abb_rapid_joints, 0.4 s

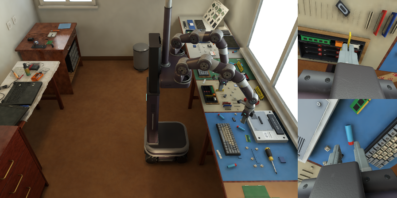R joints 22 64 26 48 1 42 22, 536 -379 96, 0 1 -100, -70 -72 -1, 31. L joints -28 63 0 97 0 20 28, 436 -14 110, 0 0 -100, 0 -100 0, 2. Torso joints 800. Base. Camera -215 -1641 1435, 1 75 -66, 100 -2 0
T_ROB_R: MoveAbsJ [21.9,64.5,25.5,47.5,0.6,42.4,21.8], vmax, fine, tool0;
T_ROB_R: g_MoveTo 30.7;
T_ROB_L: MoveAbsJ [-28.2,63.0,-0.2,97.1,0.3,19.7,28.0], vmax, fine, tool0;
T_ROB_L: g_MoveTo 1.8;
Set_torso [800.1];
Set_base [0.0,0.0,0.0];

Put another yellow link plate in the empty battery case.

T_ROB_R: MoveAbsJ [21.9,64.6,25.5,47.4,0.6,42.4,21.8], vmax, fine, tool0;
T_ROB_L: MoveAbsJ [-23.2,56.8,8.6,113.5,0.4,1.5,22.9], vmax, fine, tool0;
T_ROB_L: g_MoveTo 0.0;
Set_base [0.1,0.1,0.0];
